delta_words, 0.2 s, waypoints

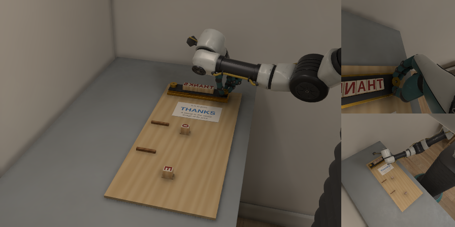R 192 610 1130, -1 100 0, 76 1 65, 18, tips 11 29 124, 24 62 125, 7 63 125, -10 40 60, -21 40 54. Base. Camera 654, 1 53 85, 100 -1 0

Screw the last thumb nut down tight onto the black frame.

R left 1 away 1 cw 19 close 15t507510498i499497499m500495498r500500499l500501498 B500500500
